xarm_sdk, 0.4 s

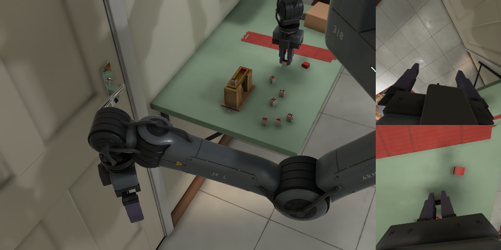R -61 -566 850, -1 0 -100, -73 69 0, 17. L 563 -14 1054, 0 0 -100, 0 -100 0, 94. Base. Camera 518 544 1806, -12 -69 -72, -96 26 -9
right.set_servo_cartesian([-60.8, -566.3, 850.1, 179.7, -0.4, -133.4])
right.set_gripper_position(154)
left.set_servo_cartesian([563.2, -13.8, 1053.7, -180.0, 0.0, 0.0])
left.set_gripper_position(850)
base.move(0.0, 0.0, 0.0)

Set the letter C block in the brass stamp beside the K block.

right.set_servo_cartesian([7.8, -541.1, 906.0, 179.9, 0.1, -133.8])
right.set_gripper_position(0)
left.set_servo_cartesian([563.5, -13.8, 1053.8, -180.0, 0.0, 0.0])
base.move(0.0, 0.1, 0.0)
